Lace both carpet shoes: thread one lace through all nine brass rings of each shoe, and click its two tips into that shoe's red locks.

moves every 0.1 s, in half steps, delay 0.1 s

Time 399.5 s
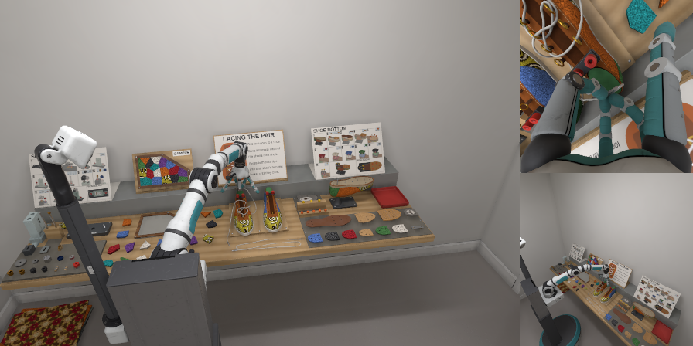C532 R464768636493600501501499600001t500490632i597468642m507507633r496503634l403468642e437691540

hold
R499496496
R499488493503500500500
R503482487507498499500
R507486474512498498500
R510494458516498494500
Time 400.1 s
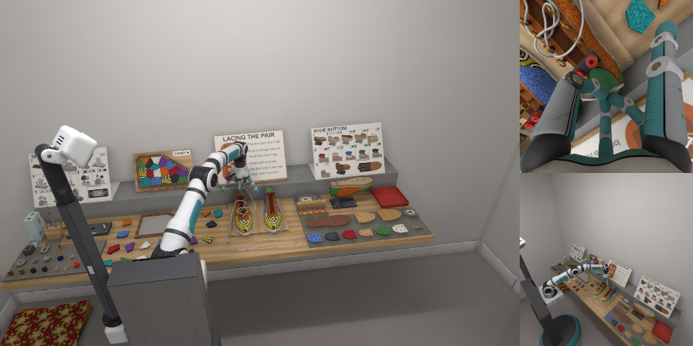C532 R464766635494600504500496600001t500490632i598468641m507507633r496503634l403468642e437683536

R511498447522496492500
R511500441525494492500
R511502444524494491500
R511504454519494492500
R508502462515496493500
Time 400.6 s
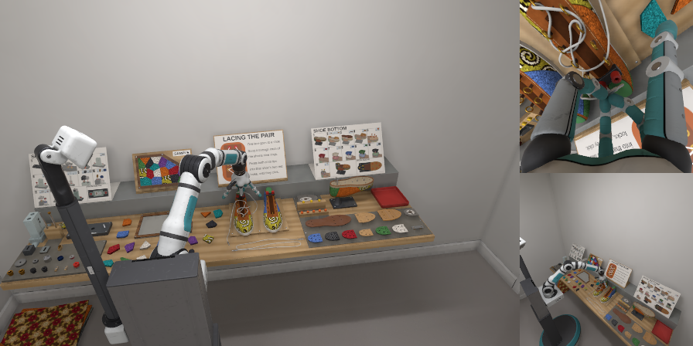C532 R468767622500597524495476597001t500490632i598468641m507507633r496503634l403468642e435663519

R506502466513496494500
R508502460516500492500
R512504449519504489500
R511506444518508488500
R509508454515512490500
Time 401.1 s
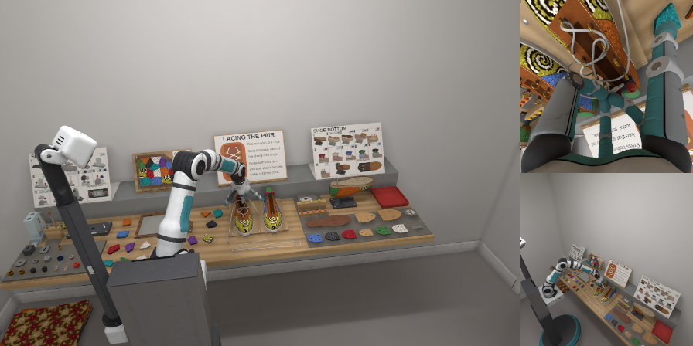C532 R470768613507593537492463593001t500490632i598468641m507507633r496503634l403468642e433655510

R504512473511512494500
R499518493506508495500
R495520507
R493520511
R495514509500502500500
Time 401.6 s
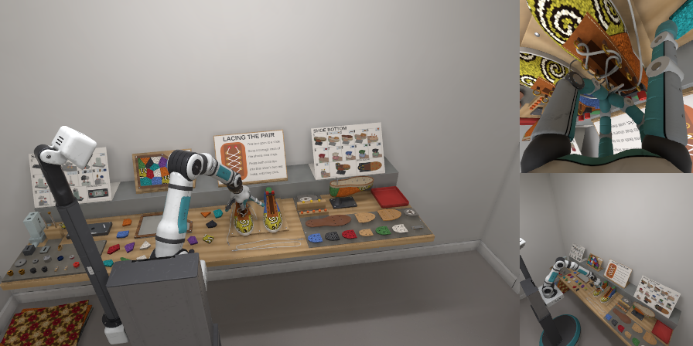C532 R471772608516588545497455589001t500490632i598468641m507507633r496503634l403468642e431653507

hold
Rl497499498
hold
hold
hold
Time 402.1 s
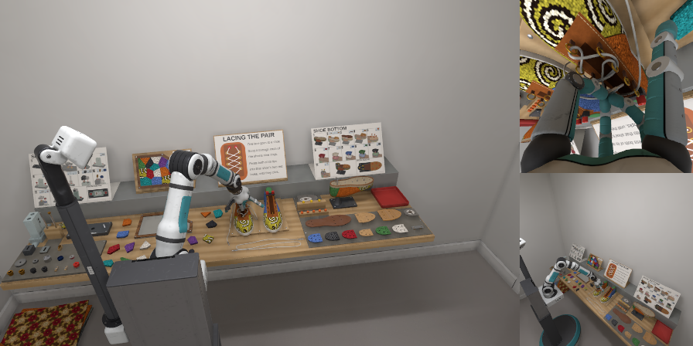C532 R470774609516588544497455590001t500490632i598468641m507507633r496503634l401468641e431654508

R499500498501496502500
R494502499503494500500
R492502499503496500500
R490502500503496503500
R493502498505494506500
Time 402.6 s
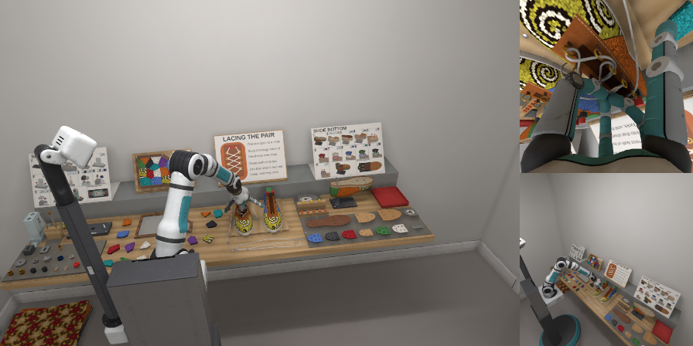C532 R469774610513588546495454589001t500490632i598468641m507507633r496503634l401468640e431654509

R496502498506494508500
R497500500506494508500
R497500500506492508500
R499500498506492508500
R499500498506494508500
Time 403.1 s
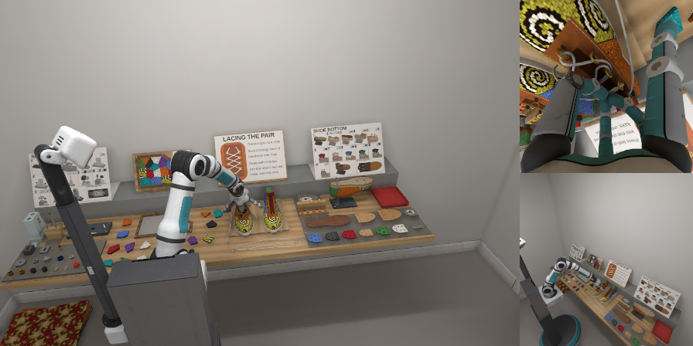C532 R468775610505586551493449586001t500490632i598468641m507507633r496503634l401468640e433654508

R497500500506494508500
R497500500506492508500
R497500500506492508500
R497500500508494506500
R496500498506494508500
